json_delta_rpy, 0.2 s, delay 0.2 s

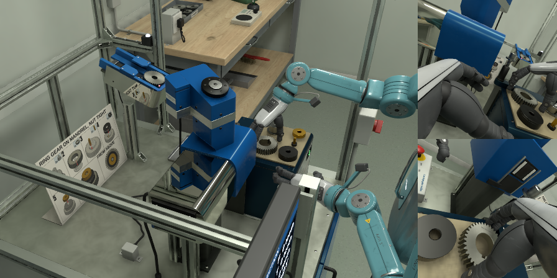R 546 -80 256, 0 1 -100, 40 92 1, 87, tips 15 -4 124, 21 98 126, 4 98 125. L 395 14 277, 59 -71 -37, -79 -60 -11, 87, tips 15 4 125, 21 -98 125, 4 -98 125. Base. Camera 46 883 1030, 48 -66 -58, -81 -59 0

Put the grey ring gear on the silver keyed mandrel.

{"right": {"grip": 0.73, "thumb": {"thumb_x": 0.0, "thumb_y": 9.3, "thumb_z": 0.0}, "index": {"index_x": 0.0, "index_y": -8.8, "index_z": 0.0}, "middle": {"middle_x": 0.0, "middle_y": -8.8, "middle_z": 0.0}}, "left": {"grip": 0.90}}
